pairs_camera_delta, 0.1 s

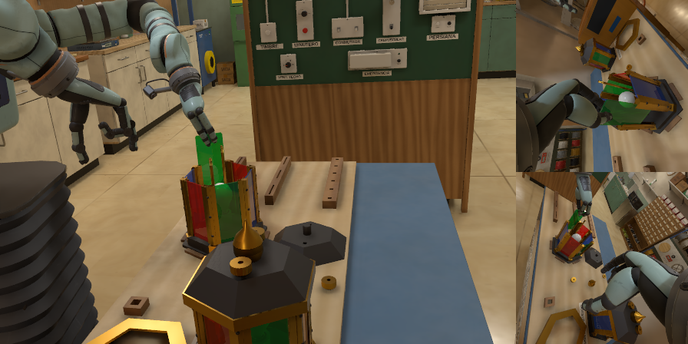R -213 -32 706, 8 93 35, 82 -26 51, 40, tips 13 3 104, 13 75 105, 5 37 62. L -101 -66 1001, 40 84 35, -23 -28 93, 0, tips 12 -32 104, 17 -42 105, 3 -43 105. Base. Camera 491, -8 -93 -35

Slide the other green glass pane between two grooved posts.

R: position x=+0 y=+0 z=+0 grip=+1 thumb thumb_x=+0 thumb_y=+0 thumb_z=+1 index index_x=+0 index_y=+0 index_z=+0 middle middle_x=+0 middle_y=+0 middle_z=+0 | L: position x=+1 y=+24 z=+9 rotation rx=+0.0 ry=+0.0 rz=+0.0 thumb thumb_x=+1 thumb_y=-14 thumb_z=-6 index index_x=-1 index_y=+9 index_z=-4 middle middle_x=+1 middle_y=+4 middle_z=-2
